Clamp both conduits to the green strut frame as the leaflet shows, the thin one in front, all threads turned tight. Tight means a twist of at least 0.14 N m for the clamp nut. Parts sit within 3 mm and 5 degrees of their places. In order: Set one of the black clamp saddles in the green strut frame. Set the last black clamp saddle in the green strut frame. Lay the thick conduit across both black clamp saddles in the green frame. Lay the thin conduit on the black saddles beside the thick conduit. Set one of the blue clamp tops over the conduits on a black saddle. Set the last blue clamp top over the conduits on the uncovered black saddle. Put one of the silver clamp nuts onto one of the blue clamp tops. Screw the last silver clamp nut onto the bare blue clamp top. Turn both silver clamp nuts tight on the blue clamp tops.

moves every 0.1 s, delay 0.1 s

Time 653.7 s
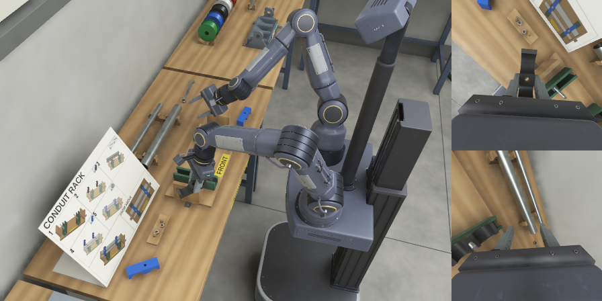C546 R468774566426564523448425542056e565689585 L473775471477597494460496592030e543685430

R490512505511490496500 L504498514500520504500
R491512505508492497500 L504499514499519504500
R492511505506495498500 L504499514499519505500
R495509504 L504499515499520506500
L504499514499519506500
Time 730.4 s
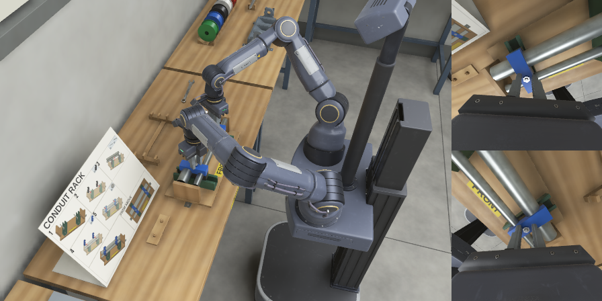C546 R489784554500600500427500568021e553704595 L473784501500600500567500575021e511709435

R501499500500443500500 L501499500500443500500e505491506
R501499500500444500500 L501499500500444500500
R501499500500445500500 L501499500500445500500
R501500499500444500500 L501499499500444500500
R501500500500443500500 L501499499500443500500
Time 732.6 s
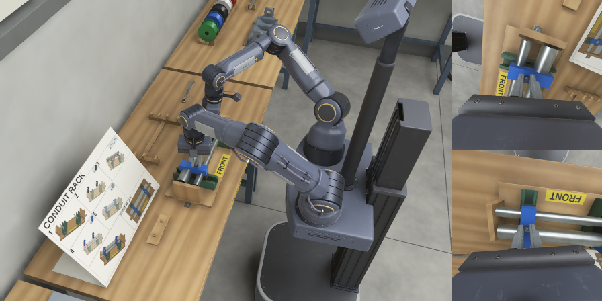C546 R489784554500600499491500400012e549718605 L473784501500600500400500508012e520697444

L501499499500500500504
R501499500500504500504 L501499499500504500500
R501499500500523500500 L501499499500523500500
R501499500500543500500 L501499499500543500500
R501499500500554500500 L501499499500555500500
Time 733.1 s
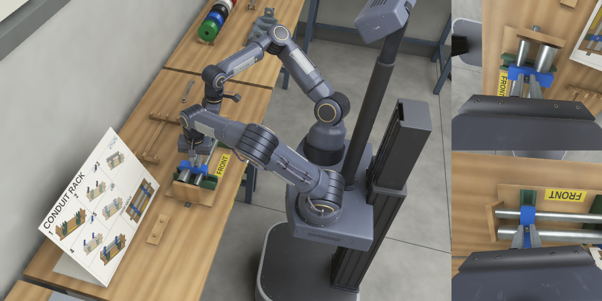C546 R489784554500600500479500402012e549717604 L473784501500600500402500520012e520697444

R501500500500556500500e503490494 L501499499500556501500
R501499500500556500500 L501499500500556501500
R501499500500557500500 L501499500500558500500e490513490
R501499500501556500500 L501499500500557500500
R501499499501556500500 L501499500500556500500
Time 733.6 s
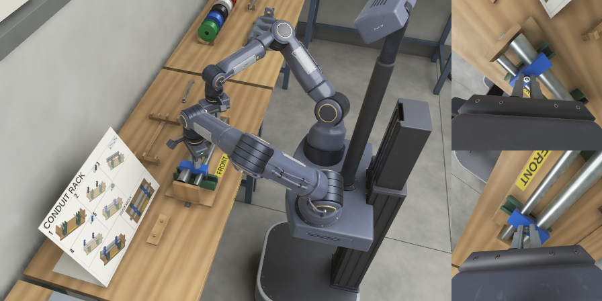C546 R489784554500600500407500464012e551711601 L473784501500600500464500593012e516702439

R500499499500557500500 L501499500500557500500
R500500499500556501500 L501499500500556500500
R500500499500557501500 L501499500500557500500
R500500499500557501500 L501499500500558500500
R500500500500556500500 L501499500500557500500
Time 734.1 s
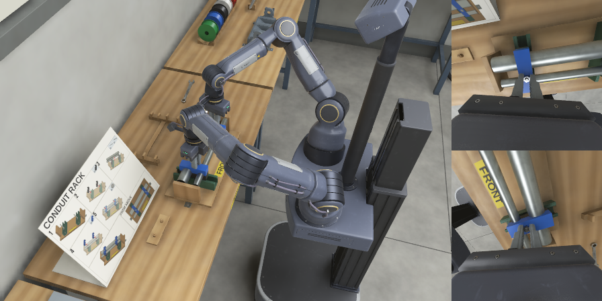C546 R489784554500600500420500560012e553704595 L473784501500600500560500580012e512708435

R500500500500555500500 L501499500500556500500
R500500500500556501500 L501499500500556500500e492516493
R499499500501556501500 L501499500500556500500
R499499500501557500500 L501499500500557500500
R499499500500556500500 L501499500500557500500
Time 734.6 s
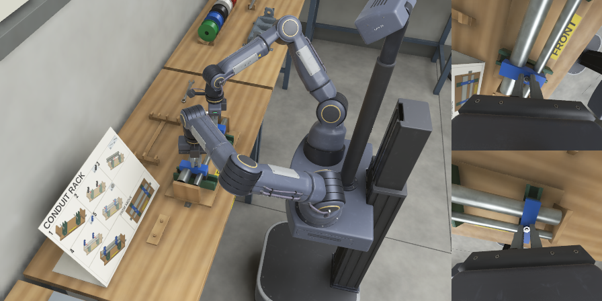C546 R489784554500600500507500600012e554699590 L473784501500600500600500492012e508715432

R499500500500556501500 L501499500500557500500
R499500501501557501500 L501499500500558500500
R500500501501556501500 L501499500500556500500
R500500501501557501500 L501499500500557500500
R500500501501557500500 L501499500500558500500e493515498
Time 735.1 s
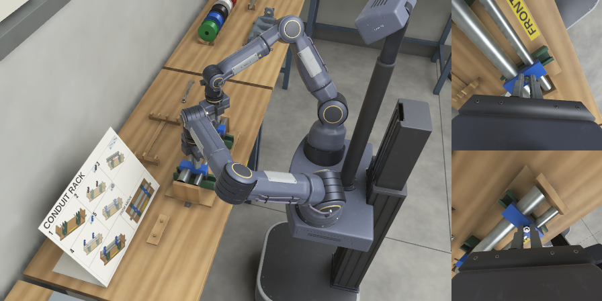C546 R489784554500600499588500548012e555695584 L473784501500600500546500411012e505721430

R500500501501557500500 L501499500500557500500
R500500501500557500500 L501499500500558500500
R500499501500553500500 L501499500500554500500
R500499501501534500500 L501499500500535500500
R501499501501515500500
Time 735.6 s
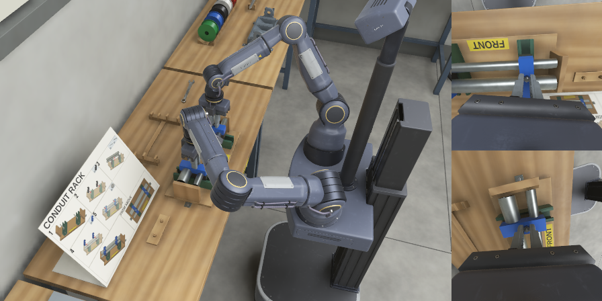C546 R489784554500600499588500453012e556691578 L473784501500600500450500413012e503727429

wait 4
L502499500
hold
hold
R501499501500499501510 L502499500500500500510
R501499501500499501509 L502499500500500500509
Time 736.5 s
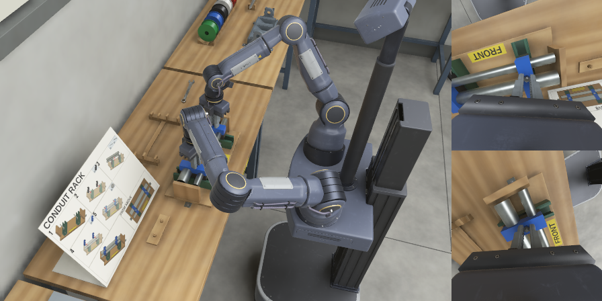C546 R489784554500600500581500441012e556691577 L473784501500600500440500420012e503728429

hold
hold
hold
hold
R501500500500488500500 L501499500500488500500
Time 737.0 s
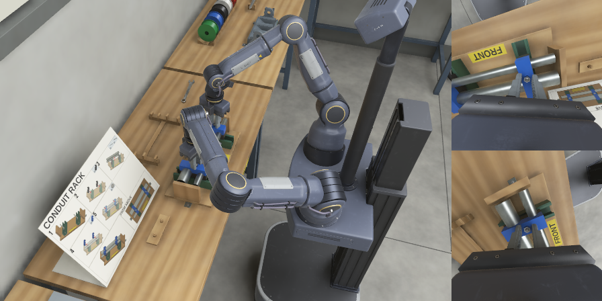C546 R489784554500600500581500442021e556691577 L474784501500600500440500420021e503728429

R501500500500467500500 L501499500500467500500e501496502
R501499500500451500500 L501499500500451500500
R501499500501445500500 L501500500500445500500
R501499500501444500500 L501499500500444500500
R501500500500443500500 L501499500500443500500
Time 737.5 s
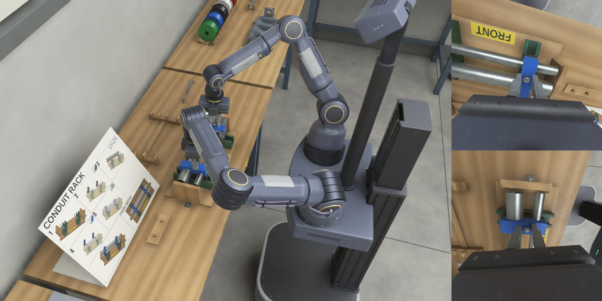C546 R489784554500600500600500497021e556693581 L473784501500600500495500400021e504724429

R501500500500443500500 L501499500500443500500e503491504
R501499500500443500500 L501499500500443500500
R501499499500443500500 L501499500500443500500
R501499500500443500500 L501499500500443500500
R501500500500444500500 L501499500500444500500
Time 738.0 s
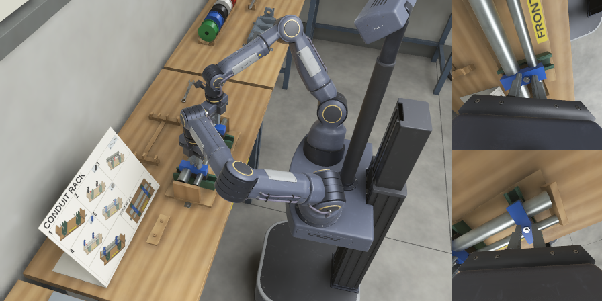C546 R489784554500600500555500584021e555697587 L473784501500600500582500443021e507718431

R501499500500443500500 L501499500500443500500
R501499500500444500500 L501499500500444500500
R501499500500444500500 L501499500500444500500
R501500500500443500500 L501499500500443501500e505491505
R501499500500443500500 L501499499500443501500
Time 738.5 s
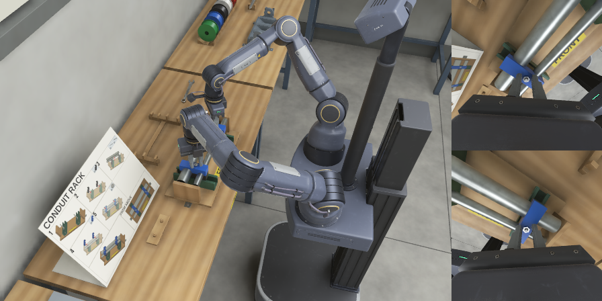C546 R489784554500600500459500591021e553702593 L473784502500600500592500538021e510711434

R501499499500444500500 L501500500500444500500
R501499499500444500500 L501499500500444500500
R501500500500443500500 L501499500500443500500
R501500500500444500500 L501499499500444500500
R501500500500443500500 L501499500500443500500
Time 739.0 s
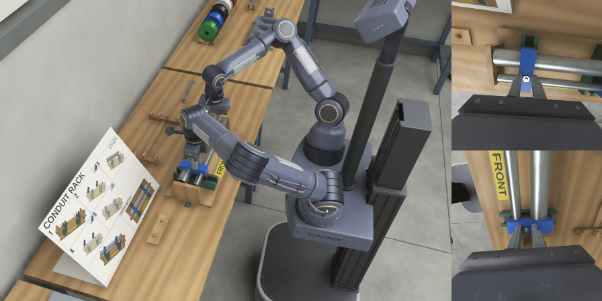C546 R489784554500600500401500515021e552708598 L474784502500600500517500599021e513706437

R501499500500444500500 L501499500500444500500
R501499500500443500500 L501499500500443500500
R501499500500443500500 L501499499500442500500
R501499500500443500500 L501499500500443500500
R501500500500444500500 L501499500500444500500
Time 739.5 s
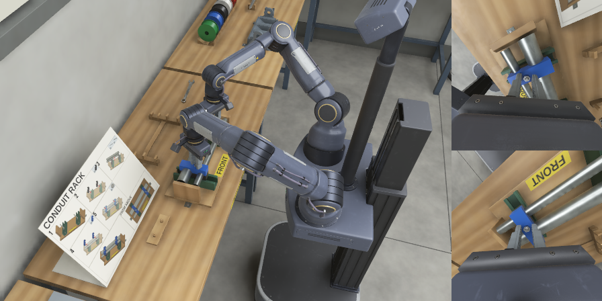C546 R489784554500600500435500424021e550714603 L473784502500600500425500566021e517700441

R501500499500455500500 L501499500500455500500
R501500499501478500500 L501499499500478500500
R501499499501493500500
R501499500500499500500
hold
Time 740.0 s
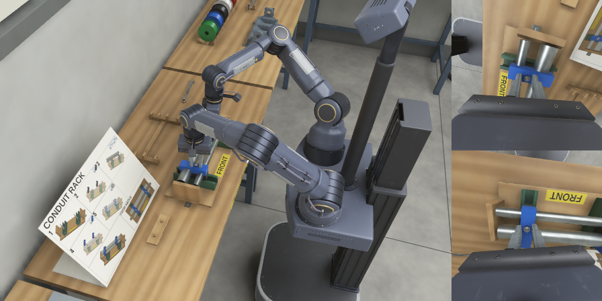C546 R489784554500600500490500400021e548718604 L473784502500600500401500512021e520697444

hold
R501499499500500500488 L501500500500500501488
hold
hold
hold
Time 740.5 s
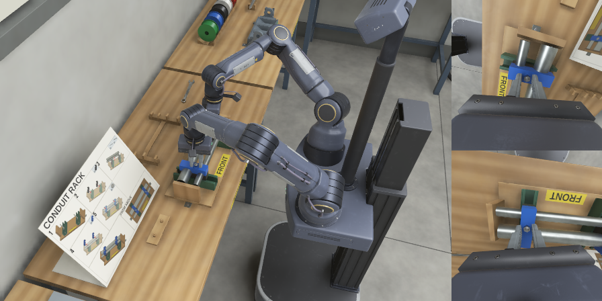C546 R489784554500600500491500400021e549718605 L474784502500600500401500512021e520697444

hold
R501500500500501500495 L502499500500500499495
hold
R501500500500500500504
R501500500500512500500 L502499500500512500504
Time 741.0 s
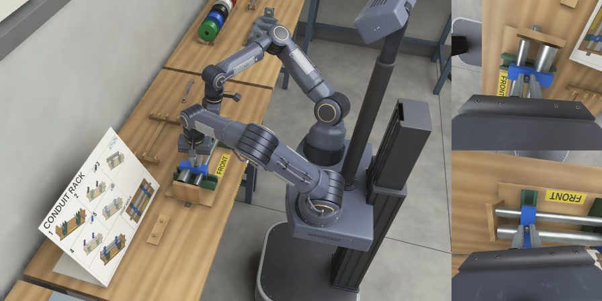C546 R489784554500600500490500401012e549718605 L473784502500600500401500512012e520697444

R501500500500534500500e501496498 L502499500500534500500
R501500500500551500500 L502499500500550500500
R501500500500557500500 L502499500500557500500
R501500500500557500500 L501499500500557500500e490513490
R501500500500558500500 L501499500500558500500
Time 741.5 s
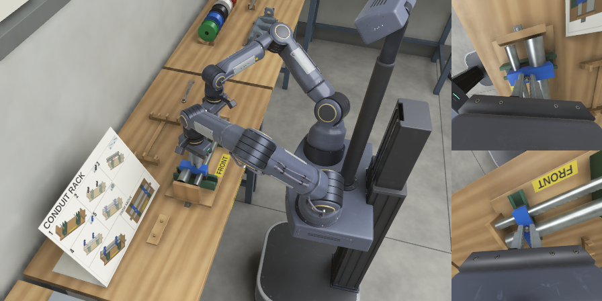C546 R489784554500600500434500425012e550714603 L473784502500600500425500566012e518700441

R501500500500558500500 L501499500500558500500
R501500500500558500500 L501499500500557500500
R500500500500558500500 L501499500500557500500
R500500499500558500500 L501499500500557500500
R500500499501559500500 L501499500500558500500
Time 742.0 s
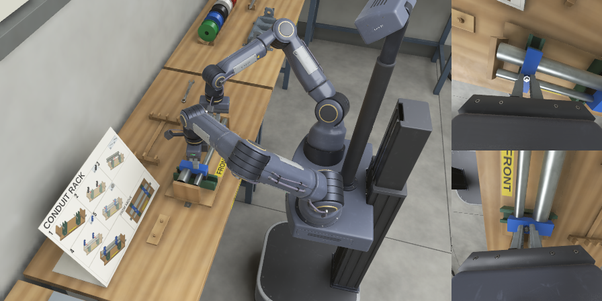C546 R489784554500600500401500517012e552708598 L473784501500600500517500599012e514706437

R500500500500559500500 L501499501500558500500
R500500500500558500500 L501499501500558500500
R500500500500557501500 L501499501500556500500
R500500500501558501500 L502499501500557500500e491516493
R500500500501558500500 L502499501500557500500
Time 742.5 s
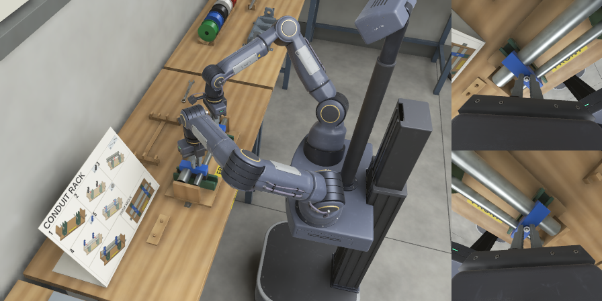C546 R489784554500600500465501594012e554701593 L473784501500600500593501537012e510711433

R499500500500557500500 L502499501500557499500
R499500500500558501500 L502499501500557499500
R499500500501557501500 L502499501500556499500
R500500501501559501500 L502499501500558499500
R500500501500558501500 L502499501500557499500
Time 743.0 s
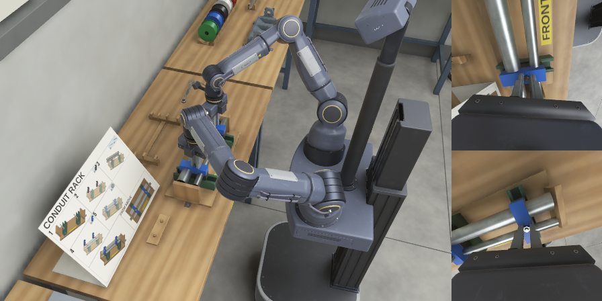C546 R489784554501600500563500578012e555696586 L473784501499600500580500440012e506718431

R500500501500558501500 L502499501500557499500
R500500501500546500500 L502499501500557500500
R500500501501525500500 L502499500500558500500e493516498
L502499500500546500500
L502499500500524500500
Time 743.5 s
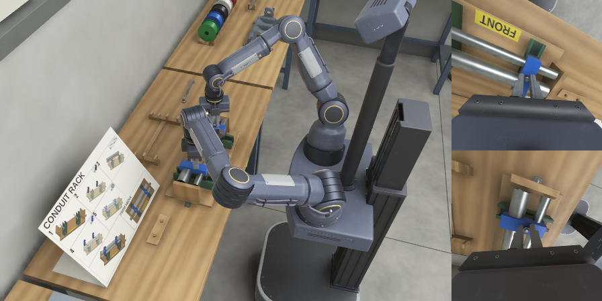C546 R489784554500600500600500508013e556693581 L473784501499600500492500400013e504725429

hold
hold
hold
R500500500500501500522 L502499500500501500522
hold
hold
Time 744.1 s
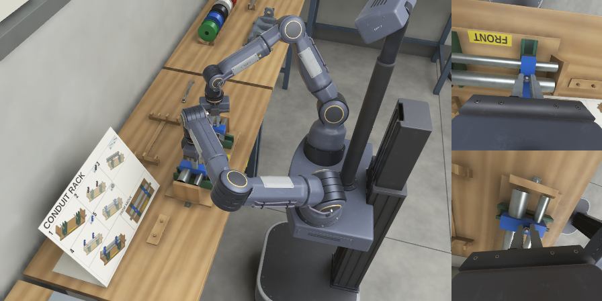C546 R489784554500600500600500507013e555693581 L473784501499600500472500404013e503726429

R500500500500500501500
hold
R502499499
R502492499 L501493500
R502480500 L501481500
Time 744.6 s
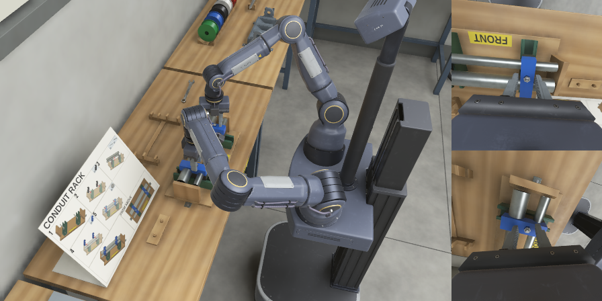C546 R489784554500600500600500506035e556693581 L474784501500600500471500404035e503726429

R506470503 L503471495
R513466508 L506465486500500500500
R520468513 L511467478
R525472517 L513472473
R525477517 L512478473
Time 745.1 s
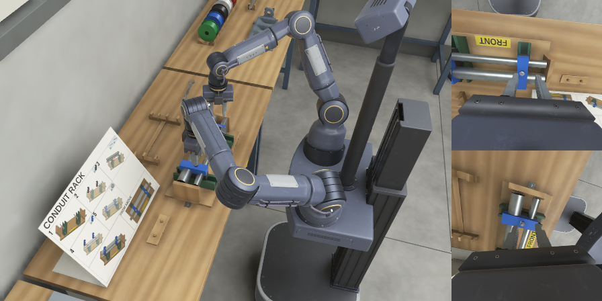C546 R493770557500600500600500506035e565688582 L476770496500600500471500404035e508719425

R521482515 L510482476
R514488510 L507488485
L504495494
hold
hold
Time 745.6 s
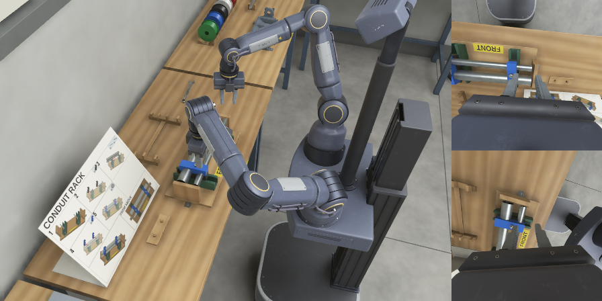C546 R502763563500600500600500507035e576684584 L480763487500600500471500404035e515715417

hold
hold
hold
hold
hold
